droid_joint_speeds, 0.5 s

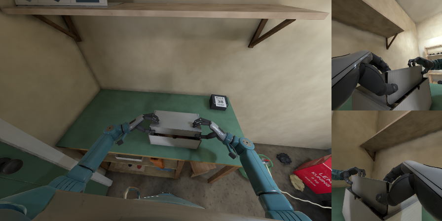R joints 10 19 -8 76 117 -61 -65, 446 -122 962, 6 89 -45, 68 29 67, 40, tips 16 22 124, 21 71 125, 4 83 125. L joints 12 19 -11 75 119 -59 -66, 450 104 963, 4 -89 -45, -67 31 -68, 40, tips 17 -20 125, 22 -69 125, 4 -82 125. Torso joints 420. Base. Head 6 48. Camera 113 8 1475, 67 7 -74, 10 -99 0

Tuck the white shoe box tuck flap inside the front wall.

[-0.04, 0.14, -0.17, 0.10, -0.05, 0.17, 0.45, 0.59, 0.000, 0.000, 0.000, 0.000, 0.000, 0.000, 0.000, 0.000, 0.000, -0.03, 0.12, -0.14, 0.09, -0.09, 0.14, 0.47, 0.59, 0.000, 0.000, 0.000, 0.000, 0.000, 0.000, 0.000, 0.000, 0.000, 0.002, 0.000, 0.000, 0.000, 0.00, 0.00]
